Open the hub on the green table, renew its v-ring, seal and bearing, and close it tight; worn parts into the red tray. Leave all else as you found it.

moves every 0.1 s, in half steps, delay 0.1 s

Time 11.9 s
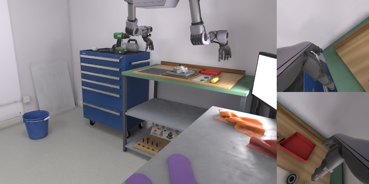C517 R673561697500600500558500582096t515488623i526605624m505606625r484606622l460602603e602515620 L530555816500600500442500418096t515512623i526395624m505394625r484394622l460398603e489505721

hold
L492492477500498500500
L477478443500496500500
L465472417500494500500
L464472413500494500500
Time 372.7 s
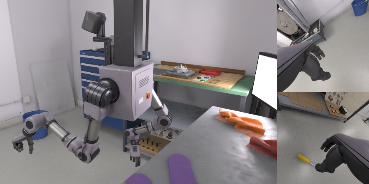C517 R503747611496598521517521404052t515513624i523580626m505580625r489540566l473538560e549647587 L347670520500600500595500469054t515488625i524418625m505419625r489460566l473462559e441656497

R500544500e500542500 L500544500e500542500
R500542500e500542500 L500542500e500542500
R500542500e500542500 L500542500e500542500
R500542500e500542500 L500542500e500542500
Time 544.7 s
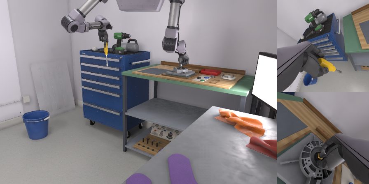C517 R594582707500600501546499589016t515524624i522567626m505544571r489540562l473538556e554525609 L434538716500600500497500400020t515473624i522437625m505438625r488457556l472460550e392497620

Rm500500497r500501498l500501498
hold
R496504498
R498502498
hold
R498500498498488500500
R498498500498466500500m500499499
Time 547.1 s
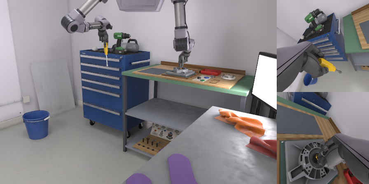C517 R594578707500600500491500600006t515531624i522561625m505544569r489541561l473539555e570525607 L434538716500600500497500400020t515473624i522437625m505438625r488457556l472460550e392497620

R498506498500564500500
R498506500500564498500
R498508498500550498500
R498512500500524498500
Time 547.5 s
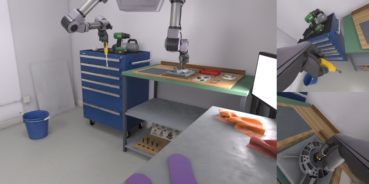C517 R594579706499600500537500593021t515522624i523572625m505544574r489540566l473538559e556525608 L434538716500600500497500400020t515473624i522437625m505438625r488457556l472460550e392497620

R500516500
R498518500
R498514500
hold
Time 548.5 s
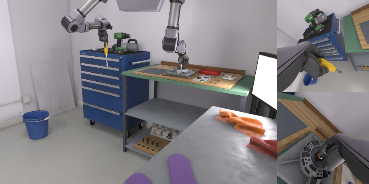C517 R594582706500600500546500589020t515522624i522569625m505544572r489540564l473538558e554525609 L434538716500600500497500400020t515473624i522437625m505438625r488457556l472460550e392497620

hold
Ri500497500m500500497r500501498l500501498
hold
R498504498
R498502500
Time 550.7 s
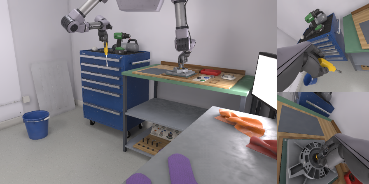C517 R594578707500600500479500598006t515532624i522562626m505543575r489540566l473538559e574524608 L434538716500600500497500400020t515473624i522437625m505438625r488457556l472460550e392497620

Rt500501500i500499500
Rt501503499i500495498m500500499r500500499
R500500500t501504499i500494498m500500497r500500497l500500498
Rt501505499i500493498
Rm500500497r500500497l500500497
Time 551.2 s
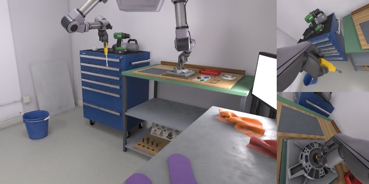C517 R594578707500600500479500598004t515533624i522560626m505543573r489540564l473538558e574524608 L434538716500600500497500400020t515473624i522437625m505438625r488457556l472460550e392497620

Rm500500497r500500497
Rm500500497l500500498
Rm500500497r500501498l500501498
hold
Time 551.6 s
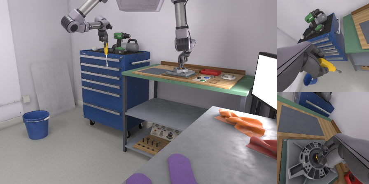C517 R594578707500600500479500598004t515533624i522560626m505543569r489540561l473538555e574524608 L434538716500600500497500400020t515473624i522437625m505438625r488457556l472460550e392497620

R500498500496506502500t501503499i500496499
R500496502488522501500t500501500i500499500m500500501r500499501l500499501
R500494504480538503500t500499500i500500499
R500494504476546503500i500501500
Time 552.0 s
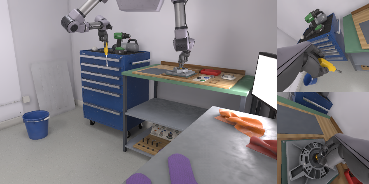C517 R594577707499600495489505599005t515533625i522561626m505543568r489540561l473538555e572525610 L434538716500600500497500400020t515473624i522437625m505438625r488457556l472460550e392497620

R502494504476548503500t500499500i500501500
R502494504476546503500t500499500i500501500
R502494504476546503500t500496500i500503500
R504494504476548503500t501493500i501507500m500500502r500500502l500500502
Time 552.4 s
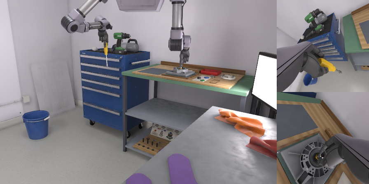C517 R593576707491597479522523595007t514531625i522562626m505543569r489540561l473538555e565525618 L434538716500600500497500400020t515473624i522437625m505438625r488457556l472460550e392497620

R502498504478542501500t501493500i501507500m500500504r500500503l500500503
R500514502486524499500m500500504r500500504l500500503
R500524500494508500500m500500503
R500520498m500500502l500500501
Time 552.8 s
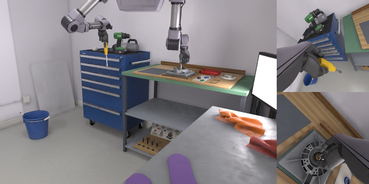C517 R593577707484594470544534583018t515524625i522569626m505543573r489540565l473538558e562525626 L434538716500600500497500400020t515473624i522437625m505438625r488457556l472460550e392497620

R502510500r500500501
R500508502
R500506500
hold
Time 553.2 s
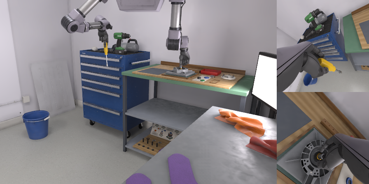C517 R594580707484594470544534583017t515523625i522568625m505543574r489540566l473538559e562525626 L434538716500600500497500400020t515473624i522437625m505438625r488457556l472460550e392497620

hold
Rt500503500i500498500
Rt500506500i500496500
Ri500496500
Rt500505500i500501500
R500502498t500502499i500497499
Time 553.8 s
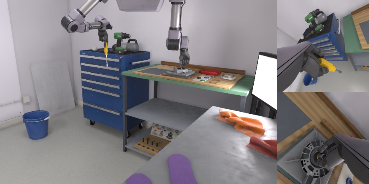C517 R594580707484594470544534583012t515528625i522566626m505543574r489540566l473538559e562525626 L434538716500600500497500400020t515473624i522437625m505438625r488457556l472460550e392497620

Rt500507498i499491498m500500499r500500499
Rm500500498r500501498l500500499
Rt500507498m500500498l500500498
Rm500500498r500500498
Rt501509498i500492498m500500498
Rt501510498i499491497r500500498l500501499
Rt501511497i499489496m500500499
Rt501513497i499489497m500500499l500500499
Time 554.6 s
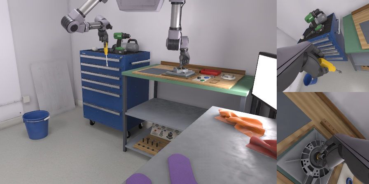C517 R594580707484594470544534583009t515529624i522563625m505543571r489540563l473538557e562525626 L434538716500600500497500400020t515473624i522437625m505438625r488457556l472460550e392497620

Rt501514496i499488496l500500499
Rt501515496i499487496m500500499r500500499
R498500498t501516495i499486495m500500499
Rt502517495i499485495m500500499l500500499
R500498498t502517495i499484494m500500499
Rt502518494i499482493r500501499
R500496500
R500492500t502520493i498480492m500500499
R500488500t502520493i498478491r500500499l500501499
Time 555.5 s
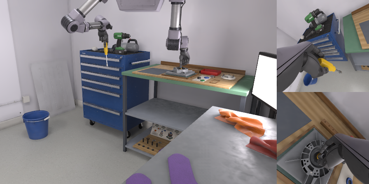C517 R594580707484594471544533583008t515531624i522563625m505543568r488541560l473538555e562525625 L434538716500600500497500400020t515473624i522437625m505438625r488457556l472460550e392497620

R500486500t502521493i498476490m500501499
R502484502t503523492i498476490m500501499
R502484502
R502484504t503524491i498473488m500500499r500500499l500500499
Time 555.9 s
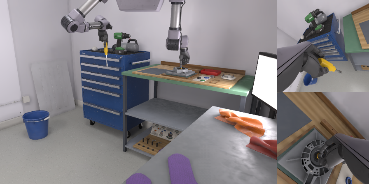C517 R593578707484594470544534583006t514533624i522564626m505544567r488541559l473539554e562525625 L434538716500600500497500400020t515473624i522437625m505438625r488457556l472460550e392497620

Rt504526489i498474488
Ri498472487m500500499
Rt506527488i498472486m500500499r500501499
Rt505524490i498476489
Rt502511496i499490496r500499500
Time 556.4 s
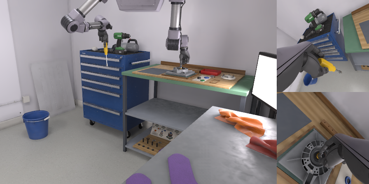C517 R593577707484594470544534583003t513534624i522560625m505544565r488542558l472539553e562525625 L434538716500600500497500400020t515473624i522437625m505438625r488457556l472460550e392497620

Rt501500500i500501500m500500501r500499501
Rt500499500
Ri500501500
Rt501501499i500501500
Rt501500499i500503500
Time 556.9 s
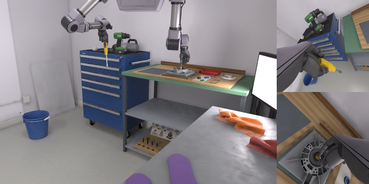C517 R594576707484594470544534583007t512531624i522561625m505544566r488541559l472539553e562525626 L434538716500600500497500400020t515473624i522437625m505438625r488457556l472460550e392497620

Rt502495499i501506500m500500501r500500501l500500501
Rt503491500i501509500m500499504r500499504l500499504
Rt503490500i501506500m500500505r500499505l500499504
Rt501495501m500500505r500499505l500499504
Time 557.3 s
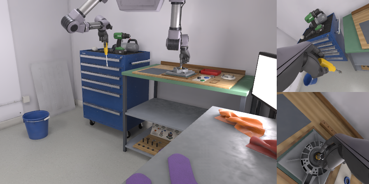C517 R594576707484594470544534583015t514526624i522568625m505544568r489541560l473539554e562525626 L434538716500600500497500400020t515473624i522437625m505438625r488457556l472460550e392497620

Rt500500501m500500504l500499503
Rr500500502
hold
hold
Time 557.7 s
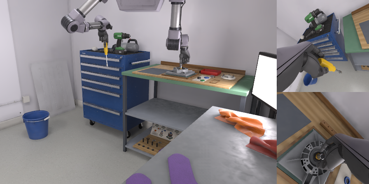C517 R594576707484594470544534583020t515522625i523570625m505544574r489540566l473537559e562525626 L434538716500600500497500400020t515473624i522437625m505438625r488457556l472460550e392497620

R498506496517500491500t500499500i500501501
R496510492535500482500
R493514484541500478500
R495512488541500478500
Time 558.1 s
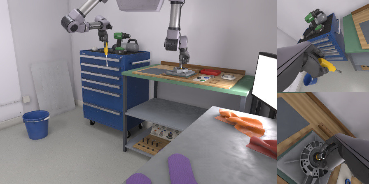C517 R593578707492598484546518587021t515521625i523572626m505544574r489540566l473537559e559525620 L434538716500600500497500400020t515473624i522437625m505438625r488457556l472460550e392497620

R496512494527500486500
R498516496
R500518500
R498518500m500500502
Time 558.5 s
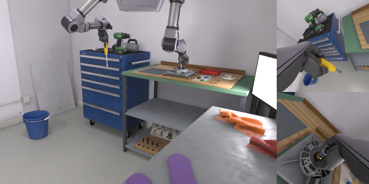C517 R594581706501600500547500589021t515521625i523572626m505544573r489540566l473537559e553525609 L434538716500600500497500400020t515473624i522437625m505438625r488457556l472460550e392497620

R496512500
hold
Ri500501500
Rm500500501
Rt500503500i500497500
Rt500506500i499494500
hold
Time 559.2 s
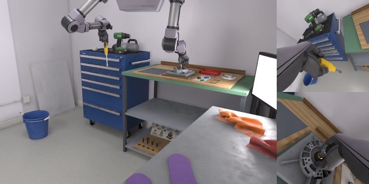C517 R594582706500600500547500588020t515521625i523570626m505543574r489540566l473537559e553525609 L434539716500600500497500400020t515473624i522437625m505438625r488457556l472460550e392497620

R496508498t500507499i499493499
Rt501504499i500497499
Rt501505499i500493499m500500499r500500499
Rt501506499i499493498m500500497r500500497l500500498
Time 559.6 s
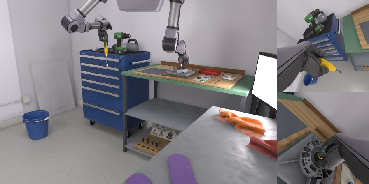C517 R594582706500600500547499588015t514525625i522568626m505543574r489540566l473537559e553525609 L434538716500600500497500400020t515473624i522437625m505438625r488457556l472460550e392497620

hold
Rm500500497r500500497l500500497
Rm500500497r500500497
hold
Rm500500497r500501498l500501499
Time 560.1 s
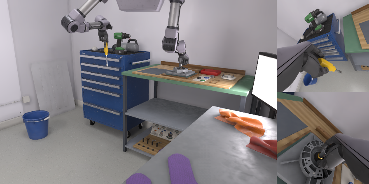C517 R594582706500600500547500588015t514525624i522567626m505544572r489540562l473537556e554525610 L434538716500600500497500400020t515473624i522437625m505438625r488457556l472460550e392497620

R496506498
R496504498
R496502498m500500497l500501499
R498500498500496500500
R498500500500476500500
R498498500500456500500
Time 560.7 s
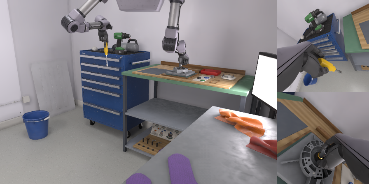C517 R594582706500600500546500589015t515526625i522568626m505544568r488541560l473539554e554525609 L434538716500600500497500400020t515473624i522437625m505438625r488457556l472460550e392497620

R498498502500446500500
R498496502500444500500
R498496502500446500500
R498494502500452500500
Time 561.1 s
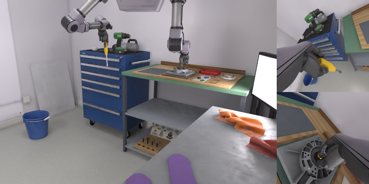C517 R594581707500600500511500599015t515526625i522567626m505544567r488541560l473539554e563525607 L434538716500600500497500400020t515473624i522437625m505438625r488457556l472460550e392497620

R500492502500460500500t501504499
R500490500500470500500m500500501
R500488500500482502500
R500486500t501505499r500500501
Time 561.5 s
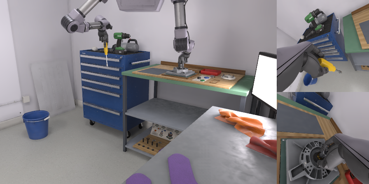C517 R593580707501600500481500598015t514525624i522567626m505544567r488541560l473539554e572524608 L434538716500600500497500400020t515473624i522437625m505438625r488457556l472460550e392497620

hold
hold
R500500500
hold
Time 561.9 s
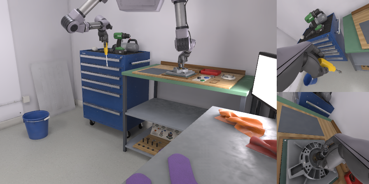C517 R593578707500600500479500598015t514525624i522566625m505544568r488541561l473539554e574524608 L434538716500600500497500400020t515473624i522437625m505438625r488457556l472460550e392497620

R500498500
R500488500
R500476500
R500470500
R500470500
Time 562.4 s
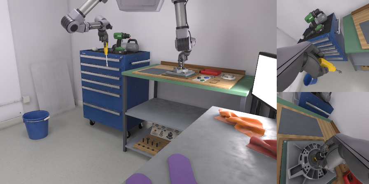C517 R593574707500600500479499598015t514525624i522566625m505544568r488541561l473539554e574524608 L434538716500600500497500400020t515473624i522437625m505438625r488457556l472460550e392497620

R500472500
R508474502498502500500
R545486513498512500500
R589498523500524500500
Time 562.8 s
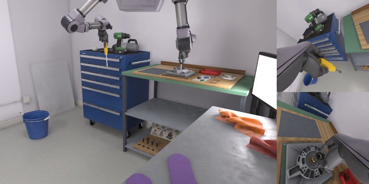C517 R595569707500600500481500598012t515527624i522564625m505544568r488541561l473539554e576524607 L434538716500600500497500400020t515473624i522437625m505438625r488457556l472460550e392497620

R611504524500530500500
R613506525500532500500
R611508526500532498500
R613506529502532498500t501504499i500498500
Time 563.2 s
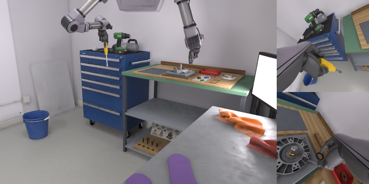C517 R618570712499600499502501600011t515528624i522563625m505544568r488541561l473539554e591520612 L434538716500600500497500400020t515473624i522437625m505438625r488457556l472460550e392497620

R613506527502532498500t501505499i500497500r500500499
R611506526500530498500i500496499m500500499l500500499
R613508527500532498500t500505499i499494498m500500498r500501498
R609510526500530498500t500505499r500501498l500500499
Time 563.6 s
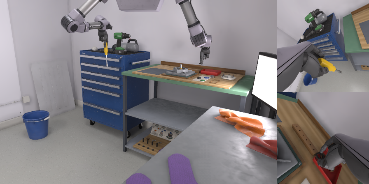C517 R642571718499600500524500597009t515529624i522563625m505544567r488541560l473539554e601516620 L434538716500600500497500400020t515473624i522437625m505438625r488457556l472460550e392497620

R601528524500528498500m500500498l500500499
R585550521500524498500t501505499r500500499
R547580513500516498500i500496499
R516598505
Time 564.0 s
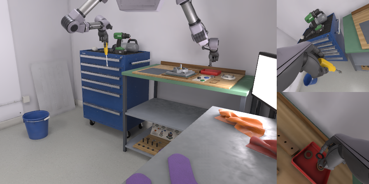C517 R662579723499600500542501591008t514530624i522562625m505544565r488542558l473539553e606511635 L434538716500600500497500400020t515473624i522437625m505438625r488457556l472460550e392497620

R498576500
R496542500
R498516500
Rt501502500i500497500
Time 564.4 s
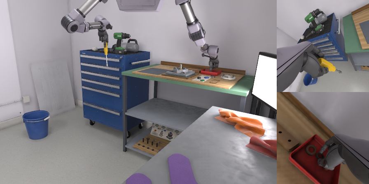C517 R662592723499600500544500590008t514530624i522562625m505544565r488542558l473539553e604509646 L434538716500600500497500400020t515473624i522437625m505438625r488457556l472460550e392497620

Ri500498500m500500501r500500501l500500501
Rm500500502r500500502
Rt500504499i500497499r500499502
Rm500500502l500500501
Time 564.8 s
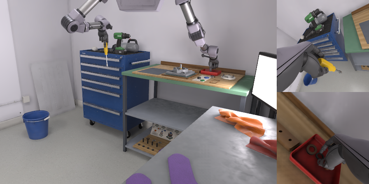C517 R662592723500600500544500590009t515529624i522562625m505544566r488542559l473539553e603509647 L434538716500600500497500400020t515473624i522437625m505438625r488457556l472460550e392497620

Rt500502500i500498500m500500501
Rt501500500i500500501m500500499r500501499l500500499
Rt501499500i500501500l500500499
Rt500499500
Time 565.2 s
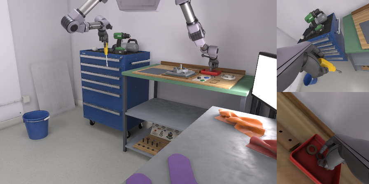C517 R662592723500600500543500590010t514528624i522563626m505544567r488542559l473539553e603509647 L434538716500600500497500400020t515473624i522437625m505438625r488457556l472460550e392497620

Rt500499500i500502500
Rt500499500i500502500
Rt501495500i501506500
Rt501492500i501510500m500500504r500499503l500499503
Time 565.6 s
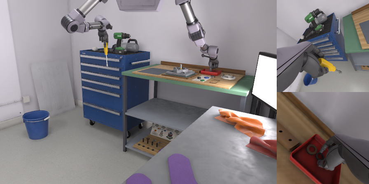C517 R662592723500600500543500590014t514526624i522565626m505544566r488542559l473539553e603509647 L434538716500600500497500400020t515473624i522437625m505438625r488457556l472460550e392497620

Ri501510500m500500506r500499505l500499504
Rt500497500i501508500m500500506r500499505l500499505
Rt500501500m500500504r500499504
Rt500501500
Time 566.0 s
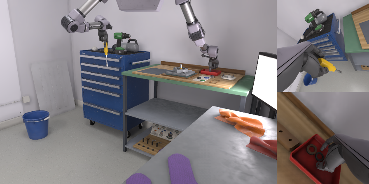C517 R662592723500600500544500590026t515519624i523576625m505544572r489541564l473538558e603509647 L434538716500600500497500400020t515473624i522437625m505438625r488457556l472460550e392497620

Rt500502500l500500501
Rt500506499i499495499m500500499r500500499l500500499
Rt500508499i499492499m500500497r500500497l500500497
Rm500500497 Li498523490m500516492
Rt500495501i500501501m500500502r500500502l500500502
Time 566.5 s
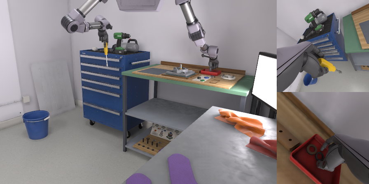C517 R662592723500600500544500590018t515525624i523572625m505544572r489540564l473538558e603509647 L434538716500600500497500400020t515473624i522437625m505438625r488457556l472460550e392497620

Ri500503501
R500498500
R500480500t500497500
R500454500t500499500
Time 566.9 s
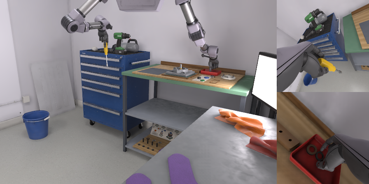C517 R662592723500600500543500590023t515521625i523573626m505544574r489540566l473538559e603509647 L434538716500600500497500400020t515473624i522437625m505438625r488457556l472460550e392497620

R502440498
R502438498
R500458500
hold
